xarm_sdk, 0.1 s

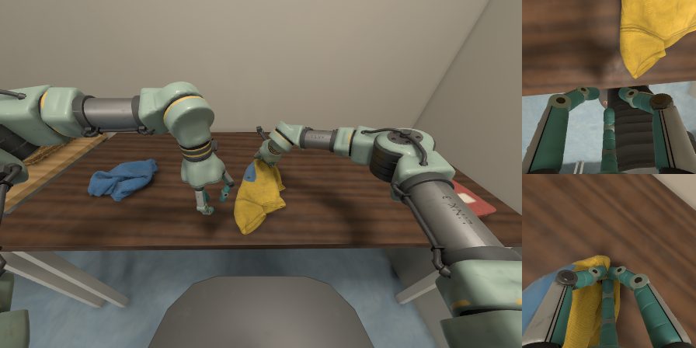R 726 -17 858, 61 23 -76, 21 -97 -12, 1, tips 0 -12 145, 3 1 146, -8 3 144. L 415 128 941, 1 -1 -100, 42 -91 2, 34, tips 0 25 147, 21 -12 146, -21 -12 147. Base. Head 0 40. Camera 111 1 1292, 76 0 -65, 0 -100 0
right.set_servo_cartesian([726.0, -16.6, 857.6, -170.9, -39.4, 6.2])
right.set_gripper_position(3)
right.move_thumb(0.0, -12.2, 145.0)
right.move_index(3.4, 1.3, 146.0)
right.move_middle(-8.4, 2.9, 144.1)
left.set_servo_cartesian([415.2, 128.1, 941.0, 178.9, -0.4, 25.1])
left.set_gripper_position(201)
left.move_thumb(0.0, 25.2, 146.6)
left.move_index(21.2, -12.2, 146.5)
left.move_middle(-21.4, -12.3, 146.6)
base.move(0.0, 0.0, 0.0)
head.move(0.0, 40.1)

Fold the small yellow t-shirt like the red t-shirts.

right.set_servo_cartesian([726.2, -16.6, 857.6, -170.9, -39.5, 6.3])
right.set_gripper_position(225)
right.move_thumb(0.0, 15.8, 125.5)
right.move_index(-31.6, -18.8, 109.0)
right.move_middle(24.2, -14.3, 114.3)
left.set_servo_cartesian([414.2, 98.6, 908.7, 180.1, 0.0, 20.2])
left.set_gripper_position(205)
left.move_thumb(0.0, 24.9, 146.8)
left.move_index(22.1, -12.8, 146.8)
left.move_middle(-21.6, -12.5, 146.8)
base.move(0.1, -0.2, 0.0)
